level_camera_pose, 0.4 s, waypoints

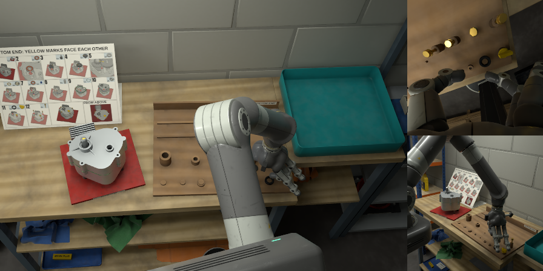R 259 1371 745, 0 100 0, 92 0 -38, 39, tips 0 -32 158, 30 124 158, 0 30 160, -30 125 157. Base. Camera 1441, 4 84 54, 100 -4 0
R565843436500600500592500462039t500500500i500500500m500500500r500500500 B500500500

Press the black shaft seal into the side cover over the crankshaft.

R572847436500600500587500451040i500501499r500501500
